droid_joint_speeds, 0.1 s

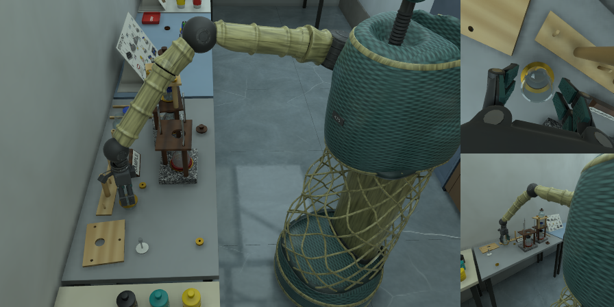R joints 106 13 17 67 -30 -43 22, 919 -259 814, 1 0 -100, -13 -99 0, 76. Torso joints 715. Base. Camera 993 786 1972, -32 -65 -69, -91 42 2

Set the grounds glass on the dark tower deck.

[0.00, 0.00, 0.00, 0.00, 0.00, 0.00, 0.00, 0.65, 0.000, 0.000, 0.000, 0.00]
